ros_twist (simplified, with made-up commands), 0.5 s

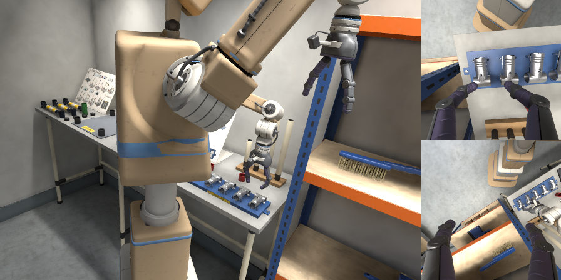R 364 -191 541, 0 0 -100, 0 100 0, 126, tips 0 -74 146, 0 74 147. L 405 102 109, 0 0 -100, -54 84 1, 48, tips 0 33 146, 0 -32 147. Base. Camera -113 -704 670, 32 86 -39, 95 -31 10

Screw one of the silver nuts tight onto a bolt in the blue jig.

right_twist: {linear: {x: -0.001, y: 0.000, z: 0.000}, angular: {x: 0.00, y: 0.00, z: 0.00}}
right_gripper: {position: 0.126}
right_thumb: {thumb_x: 0.000, thumb_y: 0.000, thumb_z: 0.000}
right_index: {index_x: 0.000, index_y: 0.000, index_z: 0.000}
left_twist: {linear: {x: 0.000, y: 0.000, z: 0.000}, angular: {x: 0.00, y: 0.00, z: 0.00}}
left_gripper: {position: 0.048}
left_thumb: {thumb_x: 0.000, thumb_y: 0.000, thumb_z: 0.000}
left_index: {index_x: 0.000, index_y: 0.000, index_z: 0.000}
cmd_vel: {linear: {x: -0.142, y: 0.101}, angular: {z: -0.136}}
